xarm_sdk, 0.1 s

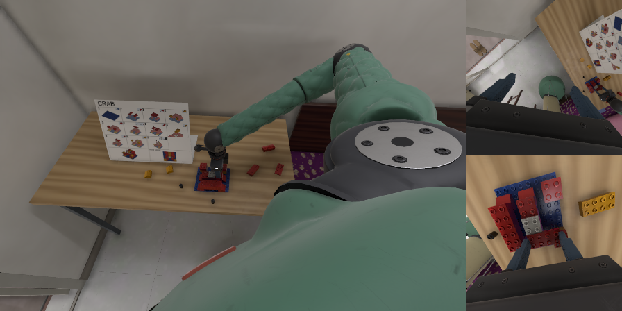R 515 -289 787, 0 0 -100, 74 -67 0, 56. L 733 323 1315, 0 0 -100, 0 -100 0, 110. Head -39 54. Camera 119 -46 1552, 45 -37 -82, -63 -78 1
right.set_servo_cartesian([514.6, -288.7, 786.6, 180.0, 0.1, 47.9])
right.set_gripper_position(436)
left.set_servo_cartesian([732.9, 323.0, 1314.8, -179.9, 0.1, 0.0])
left.set_gripper_position(850)
head.move(-39.1, 54.4)

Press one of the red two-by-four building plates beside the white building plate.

right.set_servo_cartesian([513.8, -288.6, 775.7, 180.1, 0.1, 47.9])
right.set_gripper_position(360)
left.set_servo_cartesian([732.7, 323.1, 1315.0, -179.9, 0.1, 0.0])
head.move(-39.0, 54.4)
